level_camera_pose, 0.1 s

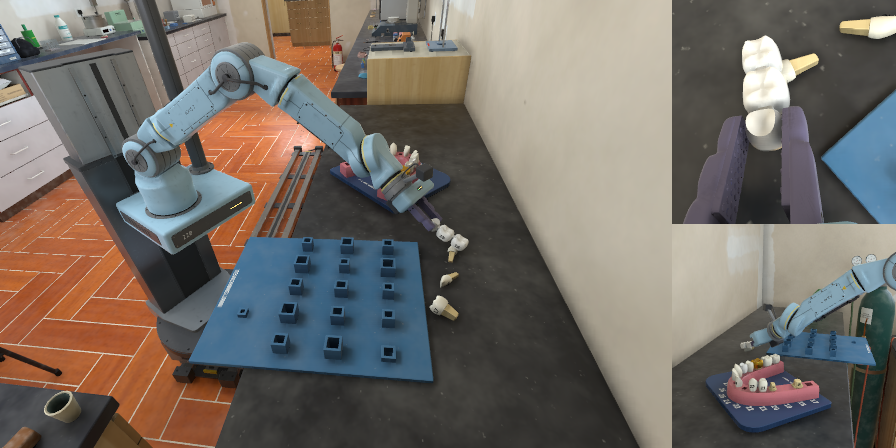R 172 439 562, 61 57 -55, -64 -5 -77, 22. Camera 491, -4 61 79, 100 6 0
R543610390561557445436495423022

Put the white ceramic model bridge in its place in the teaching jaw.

R542609392559559445435494424000
